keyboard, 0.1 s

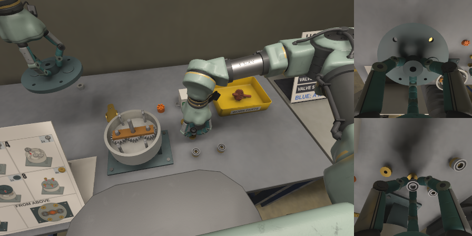R 60 516 344, 0 100 0, 18 0 -98, 23, tips 0 -19 146, 17 10 146, -17 10 146. L -373 308 426, 0 100 0, 76 0 65, 33, tips 0 25 145, 22 -12 146, -20 -12 146. Camera 568, 0 79 61, 100 0 0

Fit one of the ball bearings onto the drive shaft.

R> a3 r23 x15 L> x15 middle 0 1 -1
